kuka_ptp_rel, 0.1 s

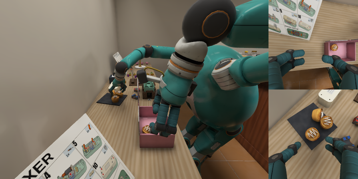R joints 120 25 -95 65 -98 93 25, 612 -59 109, 25 -43 -86, -78 -61 8, 64, tips 0 -41 145, 12 39 147, -12 40 146. L joints 76 127 -50 104 -53 75 -87, 407 480 274, 29 -17 -94, -6 -99 16, 40, tips 0 29 129, 12 -28 130, -12 -28 130. Torso joints 421. Base. Camera 446 743 479, 5 -91 -40, -100 -4 -3

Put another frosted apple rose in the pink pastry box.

R: PTP_REL {A1 -0.98, A2 0.04, A3 -0.48, A4 -0.62, A5 -0.62, A6 -1.06, A7 -0.39}
R: GRIP(70.0)
L: PTP_REL {A1 0.03, A2 0.08, A3 -0.06, A4 0.04, A5 0.06, A6 -0.04, A7 -0.06}
